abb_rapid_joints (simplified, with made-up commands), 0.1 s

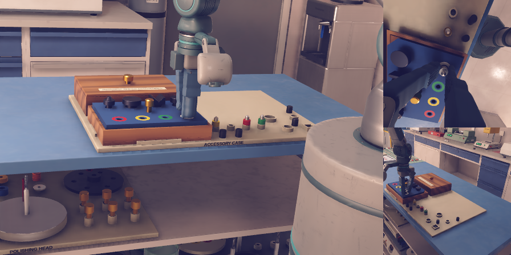R joints -54 34 117 0 29 -59, 313 385 69, 0 0 -100, -92 -39 0, 16. Torso joints 236. Base. Camera -906 343 455, 94 2 -33, 5 -100 8
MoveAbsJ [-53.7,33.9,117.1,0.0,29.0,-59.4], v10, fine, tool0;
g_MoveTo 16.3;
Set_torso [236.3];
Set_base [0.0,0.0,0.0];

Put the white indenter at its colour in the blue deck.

MoveAbsJ [-53.7,34.1,117.1,0.0,28.7,-59.5], v20, fine, tool0;
g_MoveTo 10.6;
